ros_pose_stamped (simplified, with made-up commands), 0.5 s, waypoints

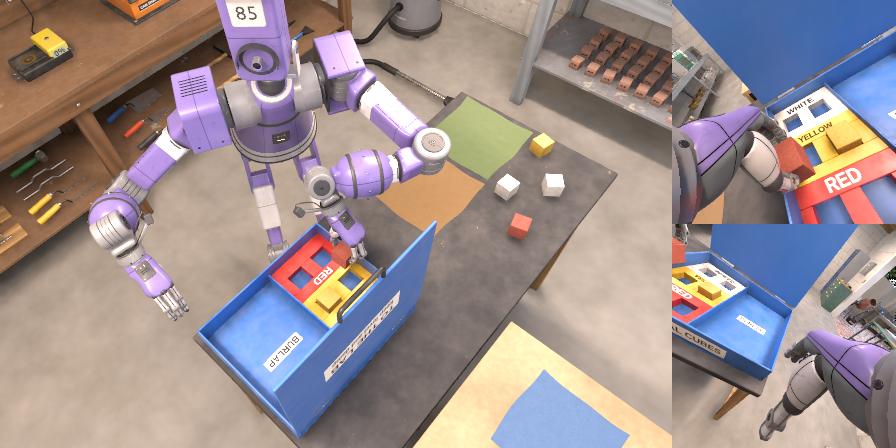R 432 -390 179, 0 0 -100, 91 42 0, 96, tips 15 -12 123, 21 106 124, 4 106 125, -13 107 122. L 435 66 132, -2 -9 -100, -84 -54 7, 44, tips 15 -16 124, 24 -75 125, 7 -75 125, -10 -43 56. Base. Camera 1097 -105 1300, -54 12 -83, 31 95 -6
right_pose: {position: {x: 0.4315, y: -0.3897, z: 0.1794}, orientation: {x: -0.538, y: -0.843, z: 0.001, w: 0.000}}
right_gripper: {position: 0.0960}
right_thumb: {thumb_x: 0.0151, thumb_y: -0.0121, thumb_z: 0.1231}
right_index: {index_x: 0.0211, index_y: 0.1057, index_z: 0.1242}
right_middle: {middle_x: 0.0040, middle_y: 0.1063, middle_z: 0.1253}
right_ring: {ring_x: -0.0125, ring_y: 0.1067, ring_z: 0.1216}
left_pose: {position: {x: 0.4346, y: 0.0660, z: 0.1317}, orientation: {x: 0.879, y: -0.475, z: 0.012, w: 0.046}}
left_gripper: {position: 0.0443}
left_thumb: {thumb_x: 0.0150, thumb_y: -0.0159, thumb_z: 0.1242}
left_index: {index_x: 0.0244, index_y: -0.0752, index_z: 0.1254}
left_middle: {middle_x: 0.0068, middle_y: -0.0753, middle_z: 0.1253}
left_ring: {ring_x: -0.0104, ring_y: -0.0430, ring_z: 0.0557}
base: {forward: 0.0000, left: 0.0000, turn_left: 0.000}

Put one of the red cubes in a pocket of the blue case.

right_pose: {position: {x: 0.4311, y: -0.3899, z: 0.1792}, orientation: {x: -0.538, y: -0.843, z: 0.000, w: -0.003}}
right_thumb: {thumb_x: 0.0149, thumb_y: -0.0120, thumb_z: 0.1231}
right_index: {index_x: 0.0211, index_y: 0.1056, index_z: 0.1243}
right_ring: {ring_x: -0.0126, ring_y: 0.1067, ring_z: 0.1216}
left_pose: {position: {x: 0.4223, y: -0.0453, z: 0.1173}, orientation: {x: 0.864, y: -0.499, z: 0.016, w: 0.061}}
left_gripper: {position: 0.0294}
left_thumb: {thumb_x: 0.0171, thumb_y: -0.0419, thumb_z: 0.1182}
left_index: {index_x: 0.0229, index_y: -0.0625, index_z: 0.1227}
left_middle: {middle_x: 0.0059, middle_y: -0.0636, middle_z: 0.1225}
left_ring: {ring_x: -0.0103, ring_y: -0.0430, ring_z: 0.0556}
base: {forward: 0.0001, left: 0.0002, turn_left: 0.000}
